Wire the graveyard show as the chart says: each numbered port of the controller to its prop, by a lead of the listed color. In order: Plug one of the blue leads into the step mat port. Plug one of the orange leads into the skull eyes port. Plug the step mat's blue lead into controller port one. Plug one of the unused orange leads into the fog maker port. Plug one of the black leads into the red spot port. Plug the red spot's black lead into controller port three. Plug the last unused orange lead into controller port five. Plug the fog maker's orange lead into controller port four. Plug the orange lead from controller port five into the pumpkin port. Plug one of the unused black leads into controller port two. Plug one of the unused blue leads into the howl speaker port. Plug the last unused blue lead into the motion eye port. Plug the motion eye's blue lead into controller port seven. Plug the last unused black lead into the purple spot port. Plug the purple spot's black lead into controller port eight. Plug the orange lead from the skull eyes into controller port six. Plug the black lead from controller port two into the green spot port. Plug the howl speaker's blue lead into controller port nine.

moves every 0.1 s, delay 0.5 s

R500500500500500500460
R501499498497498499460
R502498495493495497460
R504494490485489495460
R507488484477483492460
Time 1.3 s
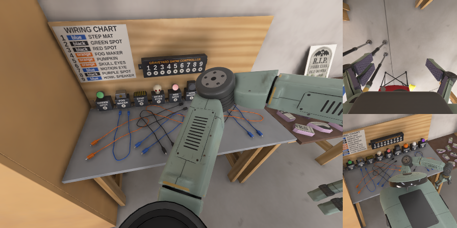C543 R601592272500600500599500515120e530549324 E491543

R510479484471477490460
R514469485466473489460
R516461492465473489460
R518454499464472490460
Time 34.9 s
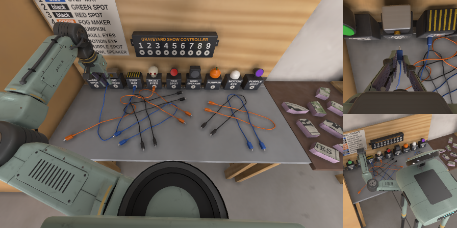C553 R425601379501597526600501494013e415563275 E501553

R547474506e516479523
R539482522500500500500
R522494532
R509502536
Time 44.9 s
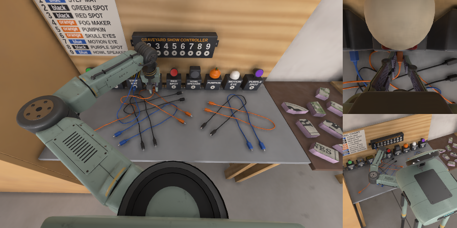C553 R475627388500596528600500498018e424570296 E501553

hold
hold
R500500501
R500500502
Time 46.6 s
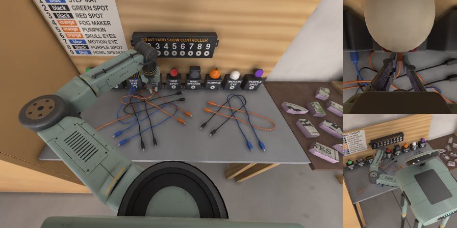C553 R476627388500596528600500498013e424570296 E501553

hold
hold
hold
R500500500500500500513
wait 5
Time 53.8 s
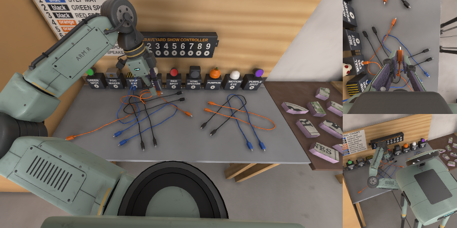C553 R477590347526596500502500400013e415561274 E501553

R446510511500465501500e498498482
R447512513500466501500e498505490
R448516516500466501500
R454524524500467501500
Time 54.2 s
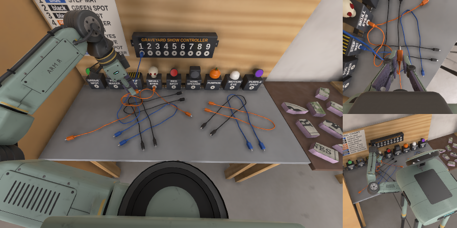C553 R454594351522597513553499415013e412561261 E501553

R464532531500470501500
R479540537500473501500e503509526
R492543540501477501500e505509532
R499538538501485502500e506513531
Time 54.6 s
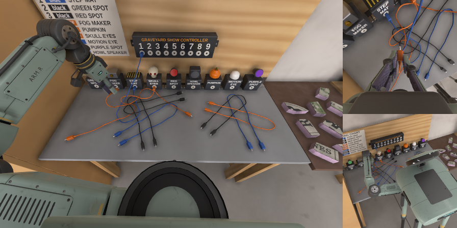C553 R430600357513597522589499454013e411563257 E501553

R502530532501494501500e506514528
R503519523
R502510516
R502504508
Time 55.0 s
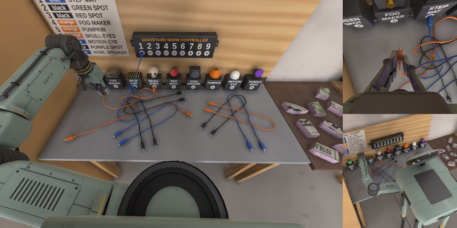C553 R419616372503597524600499493013e413567267 E501553

R502501503
hold
hold
hold
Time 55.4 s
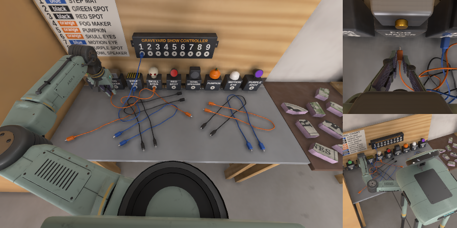C553 R419626382501597524600499499013e415572277 E501553

hold
hold
hold
hold
R500499504500499501500
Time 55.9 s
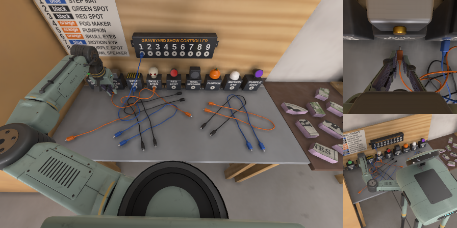C553 R420626383501597525600499499013e415572277 E501553

R499498508
R500498509
R500499508
R500500508
R500500508
R500500508
R500500509
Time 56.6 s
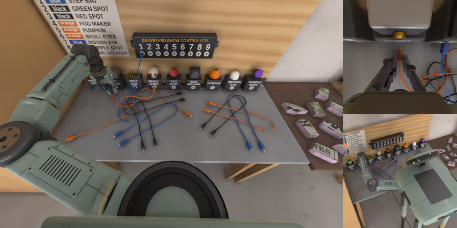C553 R419626385500597525600500499013e416572280 E501553

R500500509
R500500509
hold
hold
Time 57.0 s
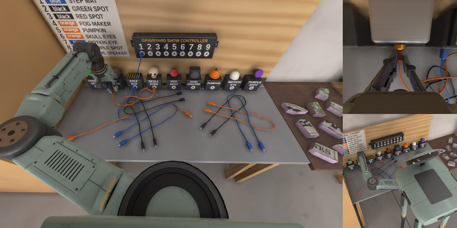C553 R419625388500597524600500499013e417572284 E501553

R500500501
R500500498
hold
hold
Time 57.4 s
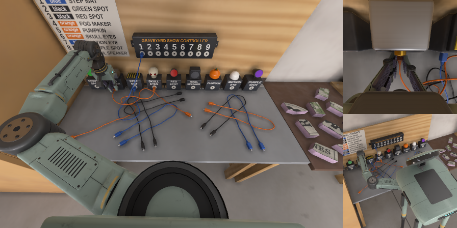C553 R419625389500597523600500499013e418572285 E501553

R501500498500500500513
hold
R500500499
hold
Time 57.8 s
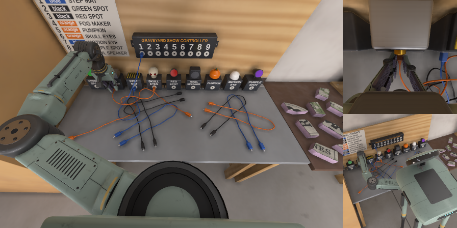C553 R419626389500597525600500499013e417572283 E501553

R500499500
R500492497e500491498
R500483492e498488493
R500471480e494485481
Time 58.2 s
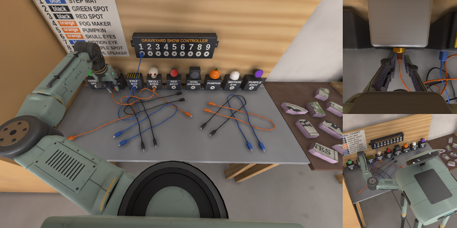C553 R420626388500597525600501499026e417573283 E501553

R499463467e491481470
R499468452e489484457
R500478442e489489446
R506490438e491496442
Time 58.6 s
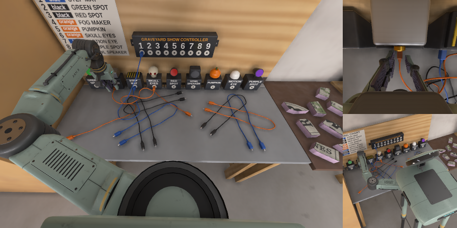C553 R420621387500597525600501499026e417568281 E501553

R516498439499501499500e494502444
R534503453499507499500e497505459
R550506468499515499500e499506478
R559507483499522499500e499507497
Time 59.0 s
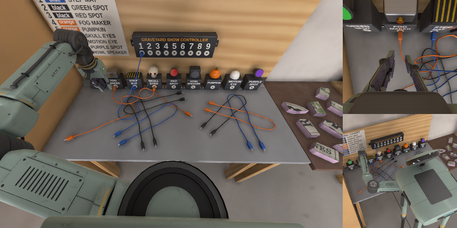C553 R420608368499597526600501500026e412562263 E501553

R561506494499527499500e499507513
R561505498499530499500e500505523
R559506499499532499500e500508527
R558506499499532499500e501508531
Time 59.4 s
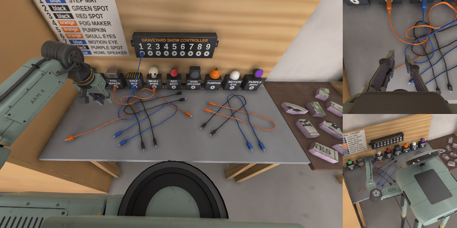C553 R433609347502597526599501489026e411564245 E501553

R559506500500533499500e503509536
R560506499500532499500e505508539
R558505500500530499500e508505542
R559505506500527499500e514503551
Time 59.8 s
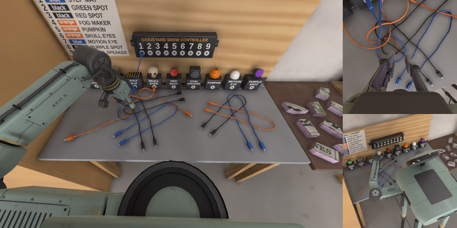C553 R459610345512597522586501449026e411566252 E501553

R558505515500523499500e519501556
R549504532500514499500
R535503549500505500500
R519502559e528498546
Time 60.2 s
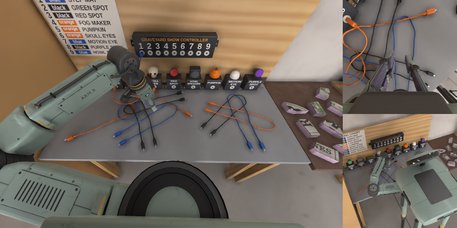C553 R484613345521597514552500415026e413569269 E501553

R507501561e526499537
R501502555e522500528
R499504543
R499506528
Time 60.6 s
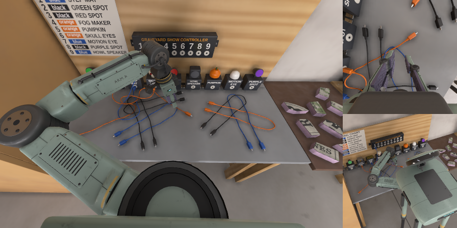C553 R504615355524597508532500405026e420569288 E501553

R500506515
hold
R499501502
hold
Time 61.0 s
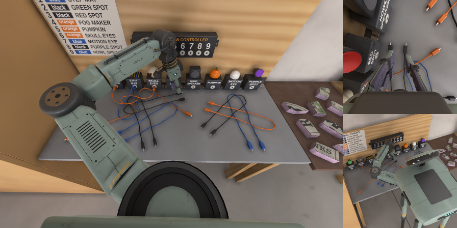C553 R508616381524597507531499405026e434568309 E501553

hold
hold
hold
hold
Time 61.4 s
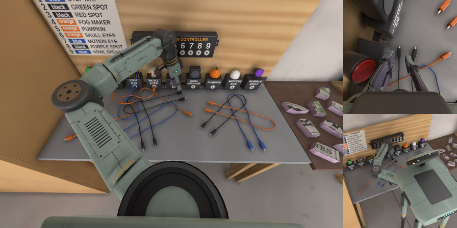C553 R508617384524597508532500405026e436569311 E501553

R500508501501502499500
R501517502501503499500
R501521502
R501520501e500507501
R500516500
R500511500
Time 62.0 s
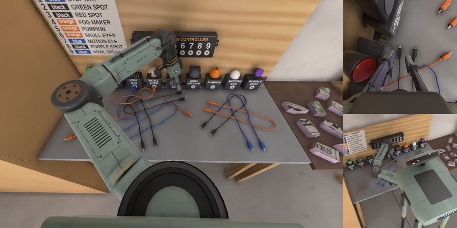C553 R508618385525597508531500405026e436570311 E501553

R500508500
hold
hold
R500500500500500500474
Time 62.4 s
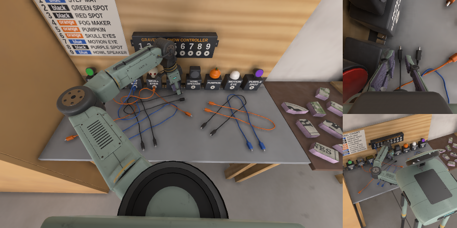C553 R508628385525596508530500404026e436576311 E501553

R500500500
hold
hold
hold
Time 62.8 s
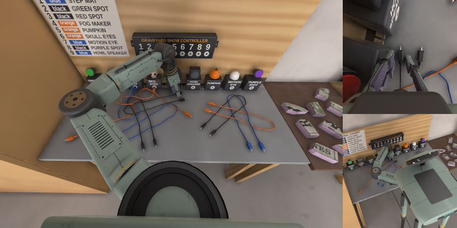C553 R508630385525596508530500404026e435577311 E501553

hold
hold
hold
R500491500
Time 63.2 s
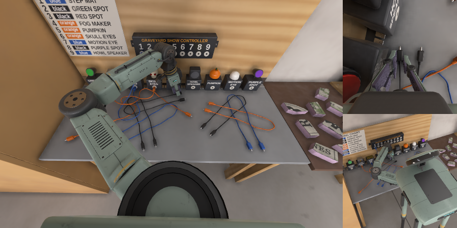C553 R508630385525596508530500404013e435577311 E501553

R500482500500499500500
R499472499500491500500
R499468497500482500500e497476495
R498473496500470500500
